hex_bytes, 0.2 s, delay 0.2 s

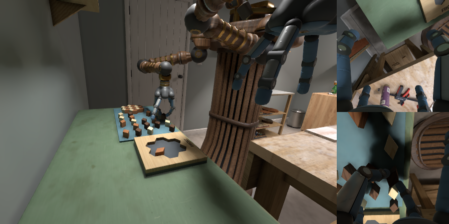R -16 310 948, 0 100 0, 90 0 -43, 26, tips 0 -23 179, 139 0 163, 0 23 179, -138 0 163. L 246 43 314, 0 100 0, -59 0 81, 195, tips 0 110 179, 110 0 179, 0 -110 179, -110 0 179. Base. Camera 377, 1 30 95, 100 -4 0

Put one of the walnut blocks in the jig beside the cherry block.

73086677D7FF7FC90DF128008008008268007EF80080080080D800813800800800800800800000800800800800800800800800800800800800800800800
